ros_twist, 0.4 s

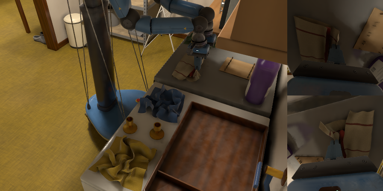R 556 -93 907, 13 0 -99, -99 1 -13, 2. L 558 23 907, 13 0 -99, 99 -1 13, 2. Base. Camera 757 -1108 1610, -33 66 -67, 89 45 0

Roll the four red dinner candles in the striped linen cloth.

right_twist: {linear: {x: -0.048, y: 0.001, z: 0.009}, angular: {x: 0.01, y: -0.09, z: 0.00}}
right_gripper: {position: 0.003}
left_twist: {linear: {x: -0.049, y: 0.001, z: 0.011}, angular: {x: 0.01, y: -0.07, z: 0.00}}
left_gripper: {position: 0.003}
cmd_vel: {linear: {x: 0.000, y: 0.000}, angular: {z: 0.000}}
